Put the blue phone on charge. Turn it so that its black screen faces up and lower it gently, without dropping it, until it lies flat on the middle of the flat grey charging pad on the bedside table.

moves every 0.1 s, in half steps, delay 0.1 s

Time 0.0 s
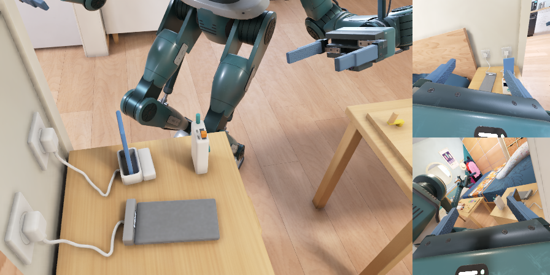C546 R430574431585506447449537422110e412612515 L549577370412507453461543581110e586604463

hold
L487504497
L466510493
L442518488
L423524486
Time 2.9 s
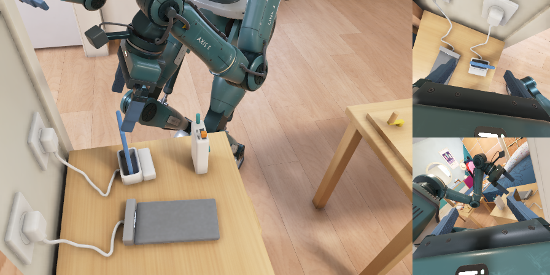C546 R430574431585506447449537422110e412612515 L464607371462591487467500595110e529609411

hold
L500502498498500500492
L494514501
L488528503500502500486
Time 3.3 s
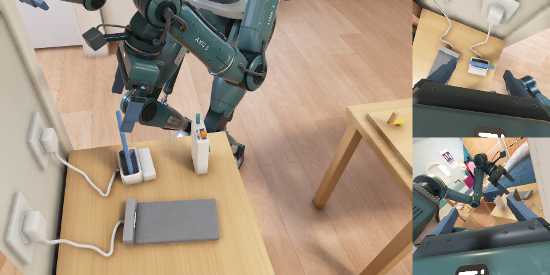C546 R430574431585506447449537422110e412612515 L464608371462592487467501595102e528609410

L486534503
L486534501500502500493
L487530499
L491526498
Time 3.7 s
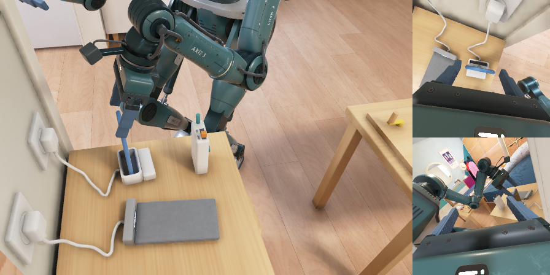C546 R430574431585506447449537422110e412612515 L461615371462592487469500595086e529611413

L496516501
L498504500
hold
L500498500500500500460
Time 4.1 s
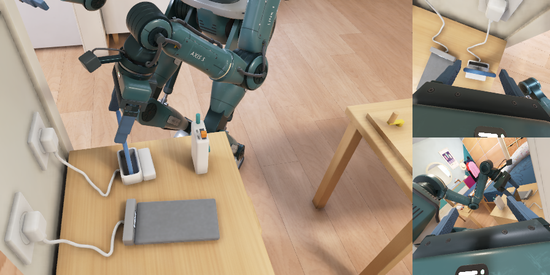C546 R430574431585506447449537422110e412612515 L460618371462592487469500595086e529611415

L500500500500500500460
L500500500500500500460e505498495
L500500500500500500460
L500500500500500500490
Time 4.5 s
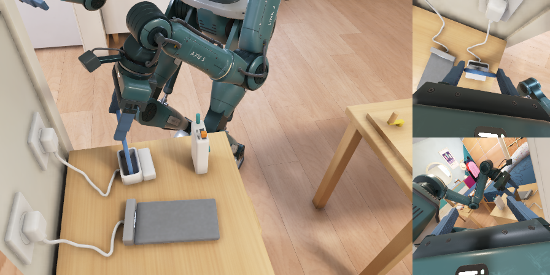C546 R430574431585506447449537422110e412612515 L460618371462592487469500595072e530611414

L500500500500500500490
L500500500500500500490
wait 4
L500476500
L503452497500500502500
L518440488498502511500
L535444474496506519500
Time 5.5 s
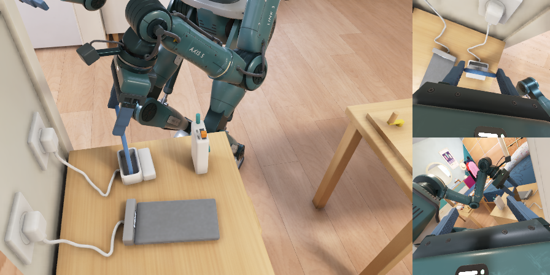C546 R429574431585506447449537422110e412612515 L460613371462592488469500595071e528610412

L554464457495510526500
L566484447493512532500e565512506
L571498442491510535500e571514515
L573506439493510534500
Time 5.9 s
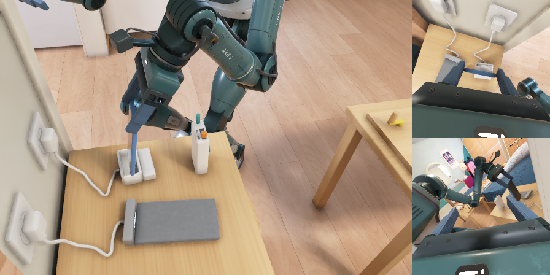C546 R429574431585506447449537422110e412612515 L471605362444582488476498597071e537611412

L572516435493512532500
L569522434493510532500
L566530438493510532500
L561534444492510530500
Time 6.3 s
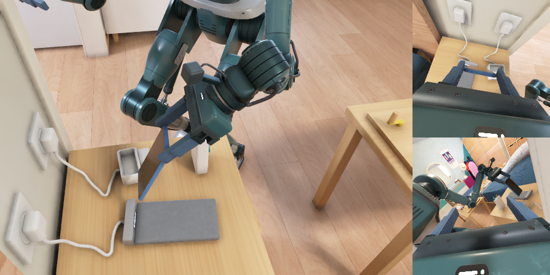C546 R430574431585506447449537422110e412612515 L487608348424564489484498599071e548613415

L546536459495506524500
L530530477495504515500
L514518491
L503506497498500502500
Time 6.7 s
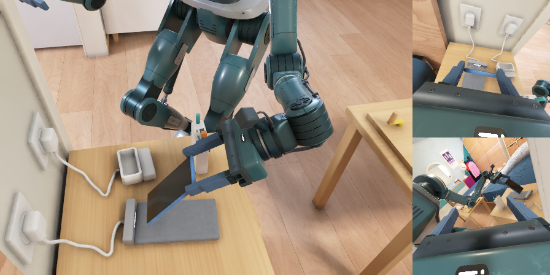C546 R430574431585506447449537422110e412612515 L498616339413548491490500600071e552612415

hold
hold
L489512498500502500500
L481524496
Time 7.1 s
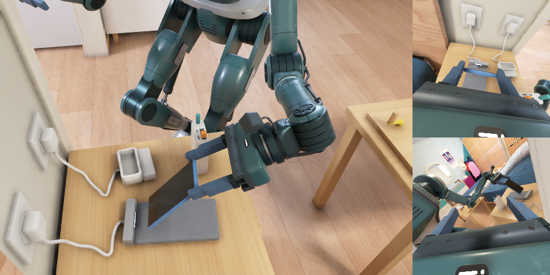C546 R430574431585506447449537422110e412612515 L498617339412547491490501600071e552612415

L481526496
L489524498500500502500
L500522500
L508520500
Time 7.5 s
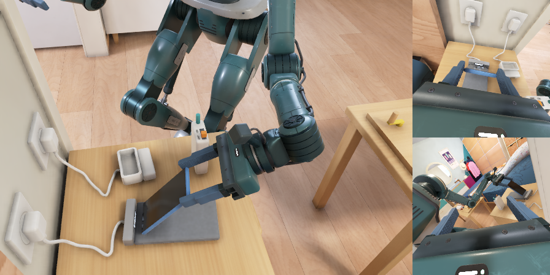C546 R430574431585506447449537422110e412612515 L495622338412547492491500600071e550613415

L520524500
L531536501
L533548503
L533554503
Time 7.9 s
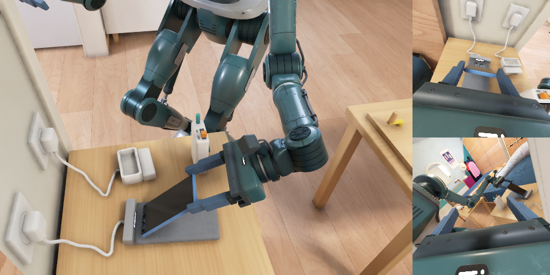C546 R430574431585506447449537422110e412612515 L499628338411546492491500600072e552613416

L529556502
L523558501
L516556501
L510552500
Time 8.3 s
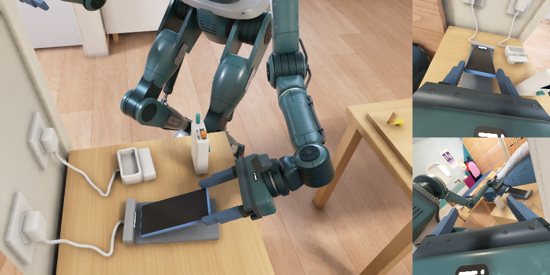C546 R430574431585506447449537422110e412612515 L505639339411546492491500600071e554613418

L506540499
L502528500
L500516500
hold
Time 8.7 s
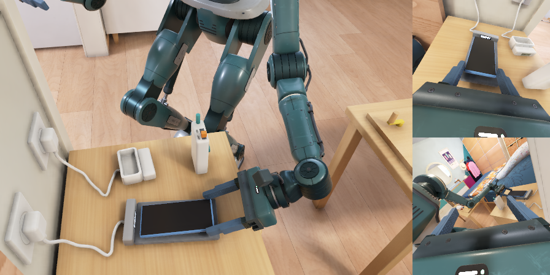C546 R430574431585506447449537422110e412612515 L507648339411546493492500600072e554613417

hold
hold
L500502500
L498506502
L499508504
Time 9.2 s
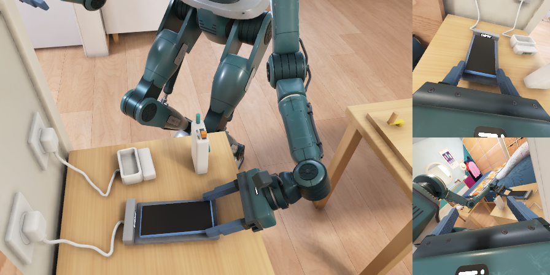C546 R430574431585506447449537422110e412612515 L507649339411546492491500600071e554613417

L500510502
L500510500
L500508500
L500500500500500500500
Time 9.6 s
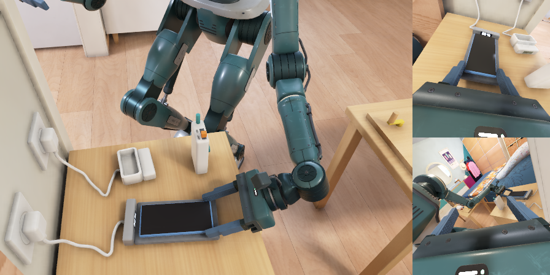C546 R430574432585506447449536422110e412612515 L506651340411546492491500600071e554613418

L500500500500500498500
hold
hold
hold
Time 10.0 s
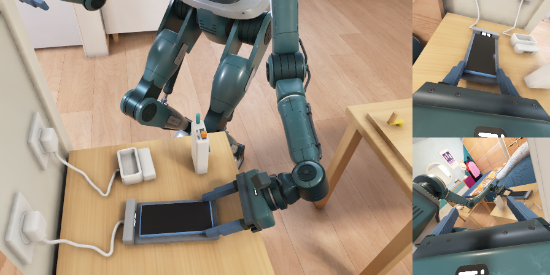C546 R430574431585506447449537422110e412612515 L506651340411546492491500600071e554613418

hold
L500500500500500498513
hold
hold
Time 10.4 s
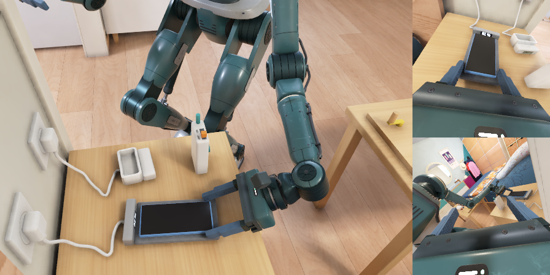C546 R430574431585506447449537422110e412612515 L506651340412546492491500600081e554613418

hold
L502494500501502496514
L508480500500502490500
L517458502501500484517
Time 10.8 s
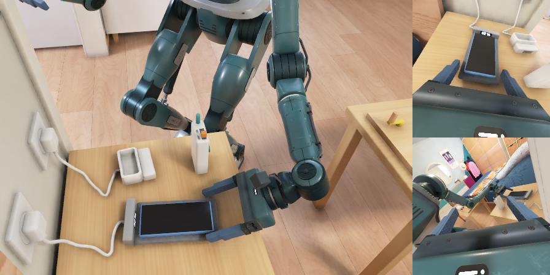C546 R430574431585506447449537422110e412612515 L507649340413549493492500600097e554613418

L528438504501500477500
L538424504503500475500
L542424505503500477500
L538430504502502479500
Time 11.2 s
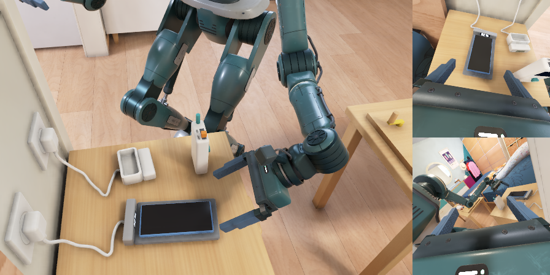C546 R430574431585506447449537422110e412612515 L514635340423563493491500600110e560612418

L531446501501502485500
L521464502500500492500
L510482500
hold
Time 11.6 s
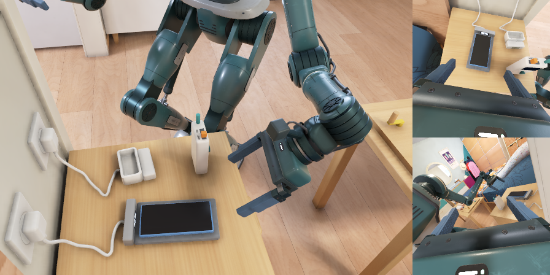C546 R430574431585506447449537422110e412612515 L520625341429570494492501600110e566609415

hold
hold
hold
hold
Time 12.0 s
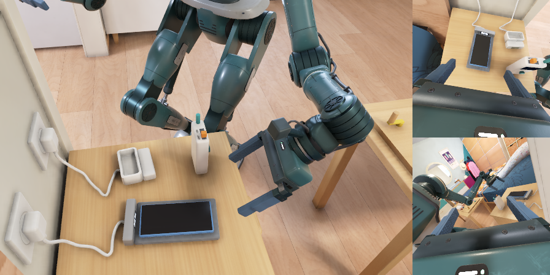C546 R430574431585506447449537422110e412612515 L520625341429570494492500600110e566609415

hold
hold
hold
hold
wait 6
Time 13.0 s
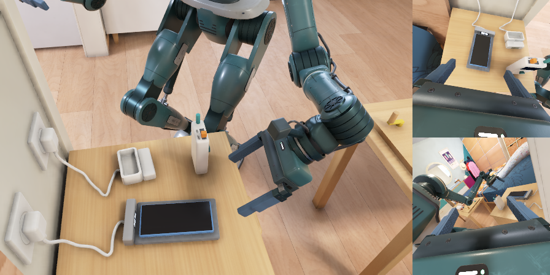C546 R430574431585506447449537422110e412612515 L520625341429570494492500600110e566609415

hold
